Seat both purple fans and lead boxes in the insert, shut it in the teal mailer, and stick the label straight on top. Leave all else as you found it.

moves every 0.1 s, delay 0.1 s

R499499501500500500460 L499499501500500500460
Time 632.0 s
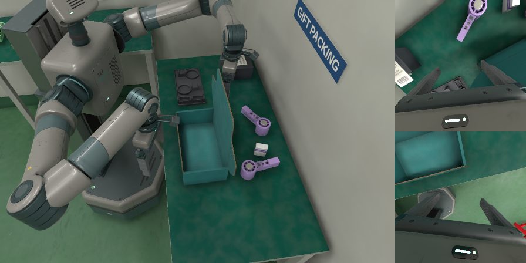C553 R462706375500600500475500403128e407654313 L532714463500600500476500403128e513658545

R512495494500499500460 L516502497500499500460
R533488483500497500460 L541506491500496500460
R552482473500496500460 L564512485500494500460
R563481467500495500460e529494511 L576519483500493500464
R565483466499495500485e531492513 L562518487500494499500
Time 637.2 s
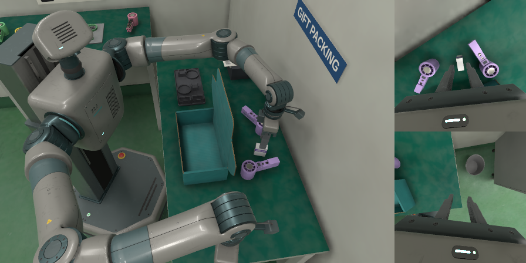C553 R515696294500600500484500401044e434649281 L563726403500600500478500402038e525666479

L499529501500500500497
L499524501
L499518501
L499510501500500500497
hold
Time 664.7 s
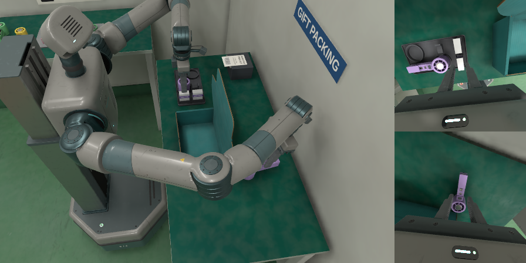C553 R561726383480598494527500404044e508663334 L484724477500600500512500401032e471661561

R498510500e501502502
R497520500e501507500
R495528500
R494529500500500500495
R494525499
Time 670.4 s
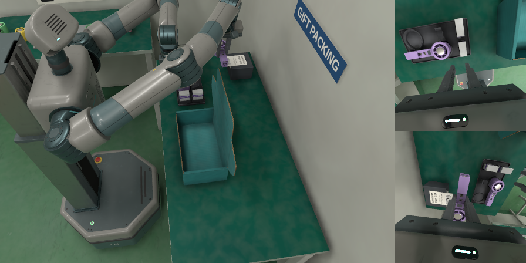C553 R523699505497598520401499488024e483643418 L468724480500600500512500401032e455660563

B447517497
B455514498
B467511499
B481507499
hold
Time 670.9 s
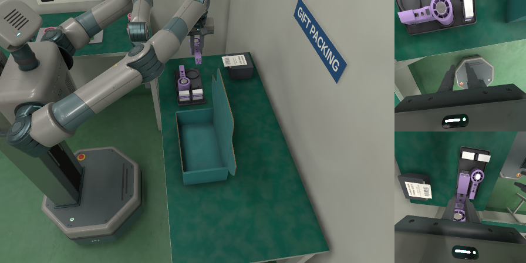C553 R497699509498598520401500489024e456644422 L442724484500600500511499401032e430661567

hold
hold
hold
hold
hold
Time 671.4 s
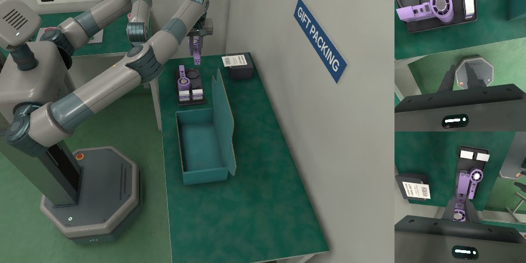C553 R497700509497598520401499489024e455644422 L442724484499600500511500401032e429661568

hold
hold
hold
hold
hold
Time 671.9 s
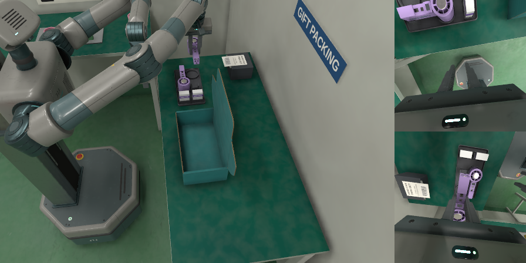C553 R497700509497598520401499489024e455644422 L441724484500600500511500401032e429661568

R496520501
R495542503
R493561505
R494561505
R494543504
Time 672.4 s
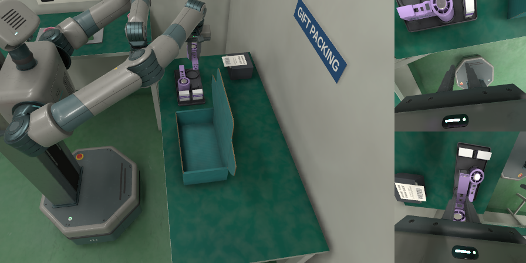C553 R496708510497598520401500489024e457649421 L441724484500600500511500401032e429661568

R496521501501499499500
hold
hold
hold
hold
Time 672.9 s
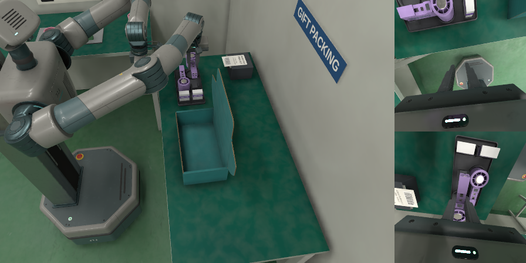C553 R494722511498598521401500488024e459654420 L441724484500600500511500401032e429661568

hold
R499510499
R499522499
R499532499
R499532499
R499526499
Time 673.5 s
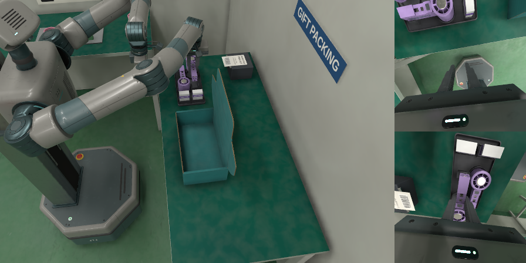C553 R494728511498598520401500488024e460657420 L441724484500600500511500401032e429661568

R499520499
R499513499
R499509499
R499505499500499500500
R499502499500499500512
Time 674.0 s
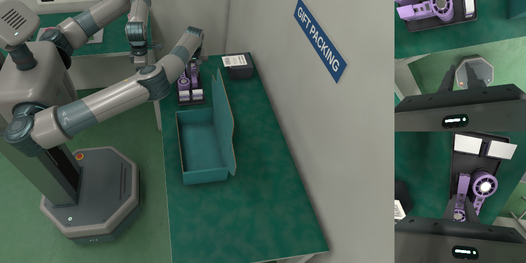C553 R494737511498598521401500488024e461662420 L441724484500600500511500401032e429661568

hold
hold
hold
hold
hold
R498477499
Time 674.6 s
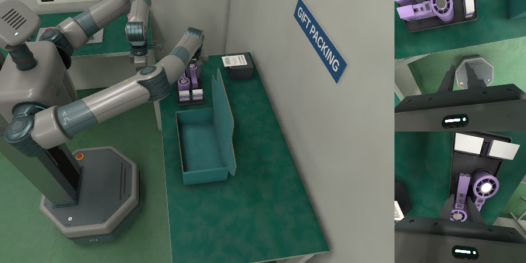C553 R494738511497598520401500487036e461663420 L441724484500600500511500401032e429661568

R496456500499500500500
R487441504496500499500
R477445505492500499500
R475464492489500498500e483470515
R478487473488500499540
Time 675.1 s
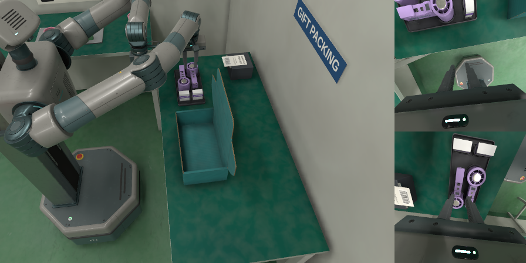C553 R491723512498599517401500487036e458654423 L441724484500600500511500401032e429661568

R490509454489500499540
R499522447490500499540
R503520460492500499540
R501512479495500500540
R499503493498500500540
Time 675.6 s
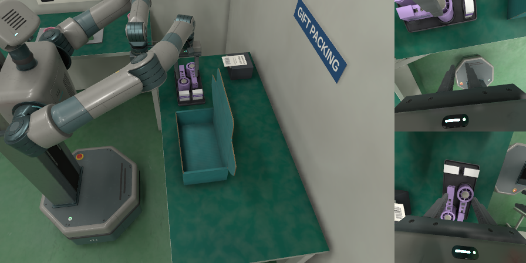C553 R487725497500600501401501487087e459647416 L441724484500600500511500401032e429661568

R499500498500500500515
hold
hold
hold
hold
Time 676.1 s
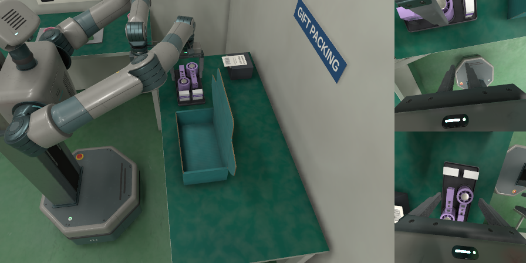C553 R488725496500600500401500487118e459648416 L441724484500600500511500401032e429661568

R498511499
R499524498500501500500
R499535497
R500536498
R499532499500500500500
R499527499
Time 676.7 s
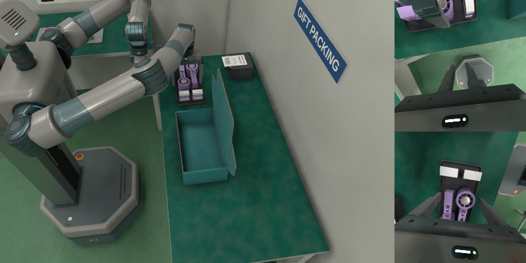C553 R488735496500600500401500488118e461653416 L441724484500600500511500401032e429661568

R498520499
R499514499
R499507499
hold
hold
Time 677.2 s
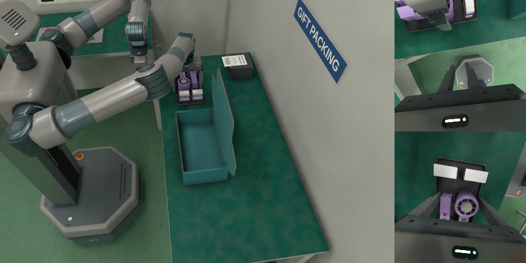C553 R487744496500600500401500488118e462658416 L441724484500600500511500401032e429661568

R499499499500500500495
hold
R499499499500500500495
hold
R499499499500500500495
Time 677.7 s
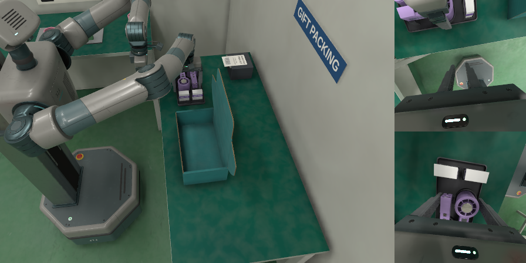C553 R487744496500600500401500488111e462658416 L441724484500600500511500401032e429661568

hold
R499499499500500500495
hold
R499499499500500500504
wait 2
R497476498
R495454498
R494434498e490462496
R493428495e490462494
R495437480e494464480
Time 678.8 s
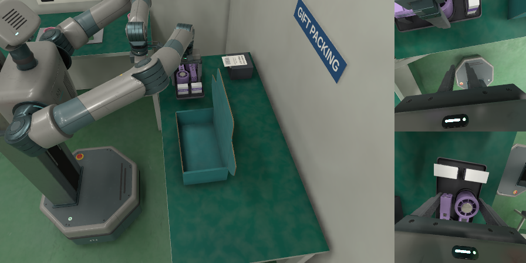C553 R486730495500600499401500488110e460651416 L441724484500600499511500401032e429661568

R497449464e500470463
R499467446e505475447
R500479436e507481438
R501489431e507488434
R501493431e505492434
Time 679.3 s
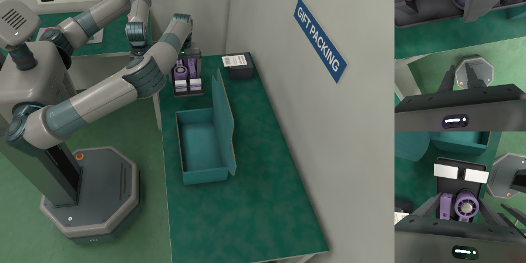C553 R486713478500600500401500488110e460637400 L441724484500600499511499401032e429661568

R501496431e502495434
R501496430e499496435
R501496430e496499435
R502496430e493500436
R502496430e491502437
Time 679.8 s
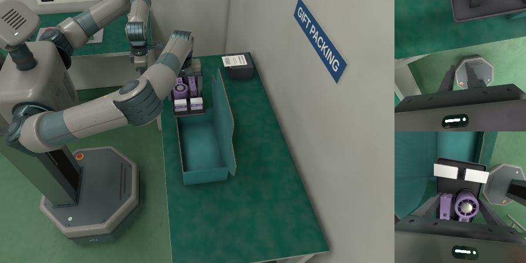C553 R486712449500600500401500488110e460634371 L441724484500600499511499401032e429661568

R502496430e488504438
R502497430e486506439
R504498431e484508442
R509499433e484511446
R516502437e486514453
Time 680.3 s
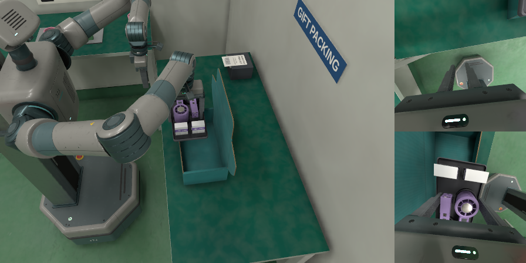C553 R488712423500600500401500488110e454635345 L441724484500600500511500401032e429661568

R528510448e494518469
R537515462e502520485
R531513479e505515497
R518507491
hold
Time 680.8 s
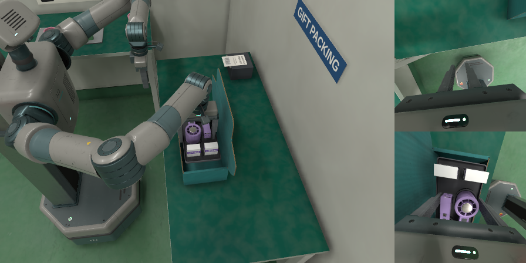C553 R500717401499600500401499488110e452642332 L441724484500600500511500401032e429661568

R499497501
hold
hold
hold
R499498501
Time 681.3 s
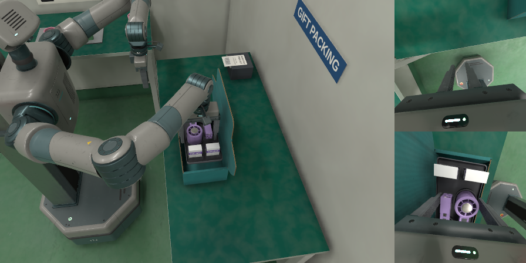C553 R500717401500600499401500488110e452642332 L441724484500600500511500401032e429661568

R499498502
hold
hold
R499497501
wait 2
R499510500
R499523501
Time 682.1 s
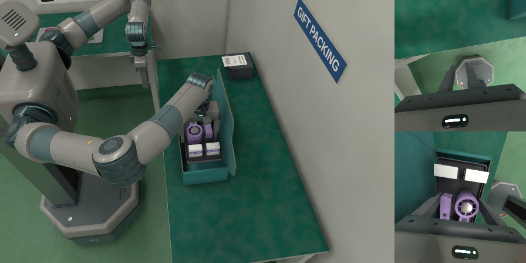C553 R501717402500600499401500488110e452642332 L441724484500600500511500401032e429661568

R499537500501500500500
R499541500
R499541500e508520500
R498537500
R499531500
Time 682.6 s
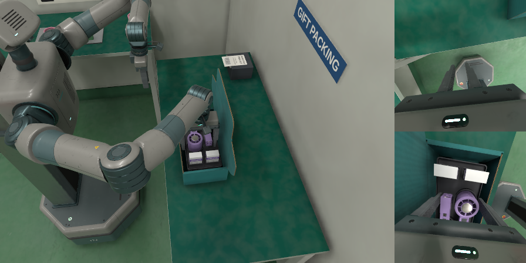C553 R501731402500600500401500488110e455649332 L441724484500600500511500401032e429661568

R499525500
R499517500
R499510501
R498504501
R499502500500500499510
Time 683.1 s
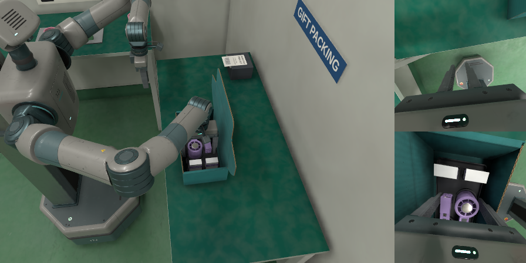C553 R501742402500600500401500488110e456654332 L441724484500600500511500401032e429661568

R499500500500500499506
hold
hold
hold
hold
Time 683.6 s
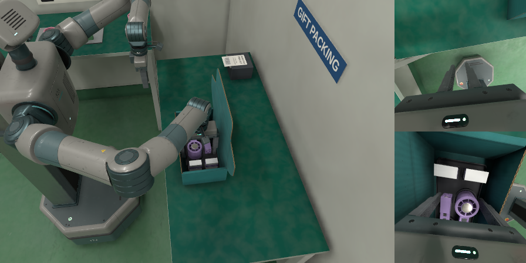C553 R501743402500600500401500488116e457655332 L441724484500600500511500401032e429661568

hold
R499473500 L521489495496514499508
R498448500e492475501 L544478491492529498500
R494429498e487466498 L562470487489540496500
R485430496e484466495 L567469487488544494500
R467447488e478475480 L569470486488544492500
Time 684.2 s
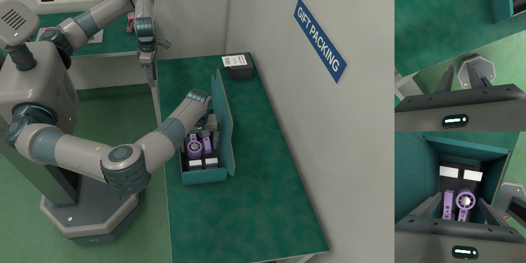C553 R500730402501600500401501488116e454648331 L452719482500600493486493401040e430662568

R448467481e473484468 L570472485489544490500
R435486473501500501500e468493458 L570474485489544488500
R432495467501500501460 L571476484489544487500
R443492456501500501460 L572478485489543485500
R460483447500500501460 L573479485489542484500
